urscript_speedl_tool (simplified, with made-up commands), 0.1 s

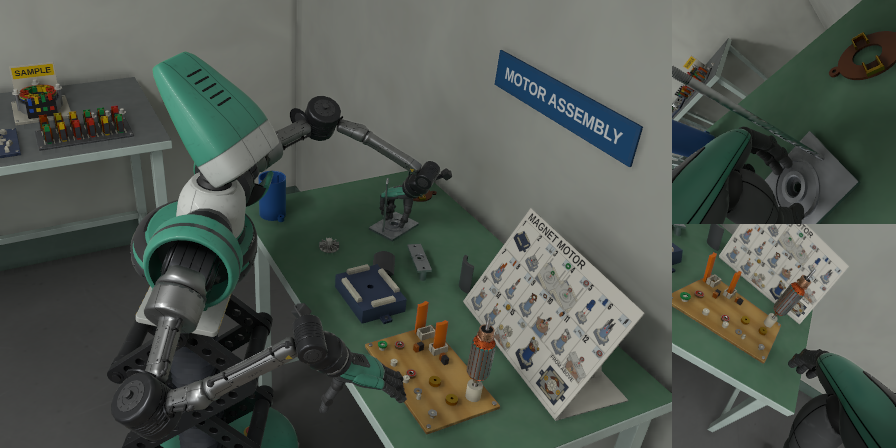R 79 992 941, 1 100 1, 94 -1 35, 96, tips 16 -23 118, 21 116 118, 4 117 119, -12 117 116, -28 113 96. L 215 1131 1791, -8 99 -6, 61 0 -79, 40, tips 15 -19 124, 24 -74 126, 6 -75 125, -10 -40 66, -21 -39 59. Base. Camera 1161, 2 54 84, 100 -3 0

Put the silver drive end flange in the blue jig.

right: speedl(in_tool([0.000, 0.000, 0.000, 0.00, 0.00, 0.00]), a=5)
right: rq_move(0)
right: set_thumb([0.000, 0.000, 0.000])
right: set_index([0.000, 0.000, 0.000])
right: set_middle([0.000, 0.000, 0.000])
right: set_ring([0.000, 0.000, 0.000])
right: set_little([0.000, 0.000, 0.000])
left: speedl(in_tool([0.002, 0.000, 0.020, 0.06, 0.01, -0.01]), a=5)
left: rq_move(147)
left: set_thumb([0.000, 0.000, 0.000])
left: set_index([0.000, 0.000, 0.000])
left: set_middle([0.000, 0.000, 0.000])
left: set_ring([0.000, 0.000, 0.000])
left: set_little([0.000, 0.000, 0.000])
set_base([0.000, 0.000, 0.00])
